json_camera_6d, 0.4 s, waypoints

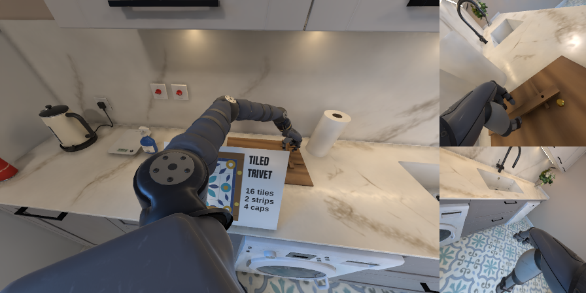R 521 459 -23, 0 73 68, 91 -28 30, 96, tips 15 -12 123, 21 106 124, 4 106 125, -13 107 122, -28 104 102. L 373 16 789, 0 73 68, -99 -8 8, 16, tips 15 -25 124, 15 -69 125, 6 -44 74, -10 -41 66, -21 -39 59. Base. Head 66 43. Camera 598, 0 -73 -68
{"right": {"position": [0.521, 0.459, -0.023], "rotation": [-0.409, -0.624, 0.666, 0.913, -0.279, 0.299], "gripper": 0.096, "thumb": [0.015, -0.012, 0.123], "index": [0.021, 0.106, 0.124], "middle": [0.004, 0.106, 0.125], "ring": [-0.013, 0.107, 0.122], "little": [-0.028, 0.104, 0.102]}, "left": {"position": [0.373, 0.016, 0.789], "rotation": [-0.110, 0.680, -0.725, -0.994, -0.075, 0.080], "gripper": 0.016, "thumb": [0.015, -0.025, 0.124], "index": [0.015, -0.069, 0.125], "middle": [0.006, -0.044, 0.074], "ring": [-0.010, -0.041, 0.066], "little": [-0.021, -0.039, 0.059]}, "base": [0.000, 0.000, 0.000], "head": [1.150, 0.752]}

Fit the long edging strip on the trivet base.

{"right": {"position": [0.521, 0.459, -0.023], "rotation": [-0.409, -0.623, 0.666, 0.913, -0.279, 0.299], "gripper": 0.096, "thumb": [0.015, -0.012, 0.123], "index": [0.021, 0.106, 0.124], "middle": [0.004, 0.106, 0.125], "ring": [-0.013, 0.107, 0.122], "little": [-0.028, 0.104, 0.102]}, "left": {"position": [0.374, 0.028, 0.800], "rotation": [-0.110, 0.680, -0.725, -0.994, -0.076, 0.080], "gripper": 0.016, "thumb": [0.015, -0.025, 0.124], "index": [0.015, -0.069, 0.125], "middle": [0.006, -0.044, 0.074], "ring": [-0.010, -0.041, 0.065], "little": [-0.021, -0.039, 0.060]}, "base": [0.000, 0.000, 0.000], "head": [1.150, 0.752]}
